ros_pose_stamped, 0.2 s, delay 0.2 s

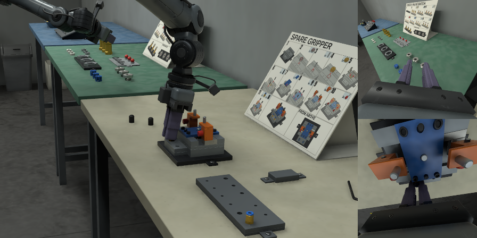R 488 -305 49, -21 -1 -98, 0 -100 1, 13. L 497 476 191, 57 73 -38, 66 -69 -32, 29. Base. Camera 91 -1489 455, 32 90 -28, 94 -33 2
right_pose: {position: {x: 0.4876, y: -0.3053, z: 0.0492}, orientation: {x: 0.995, y: 0.001, z: -0.104, w: 0.004}}
right_gripper: {position: 0.0129}
left_pose: {position: {x: 0.4965, y: 0.4765, z: 0.1908}, orientation: {x: -0.800, y: -0.227, z: -0.451, w: 0.326}}
left_gripper: {position: 0.0288}
base: {forward: 0.0000, left: 0.0000, turn_left: 0.000}

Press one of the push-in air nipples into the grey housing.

right_pose: {position: {x: 0.4866, y: -0.3050, z: 0.0492}, orientation: {x: 0.994, y: 0.002, z: -0.107, w: 0.004}}
right_gripper: {position: 0.0279}
left_pose: {position: {x: 0.4963, y: 0.4766, z: 0.1904}, orientation: {x: -0.799, y: -0.227, z: -0.451, w: 0.326}}
